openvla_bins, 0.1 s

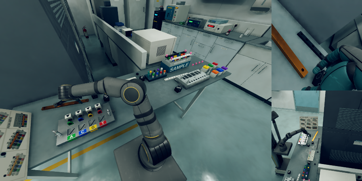R -371 64 612, -2 66 76, -42 -69 59, 18, tips 13 18 105, 13 61 105, 6 36 62. Base. Camera 584, 0 -70 -72

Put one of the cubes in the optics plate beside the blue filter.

133 117 141 126 128 126 110 128 128 128 128 128 128 128 128 128 128 128 128
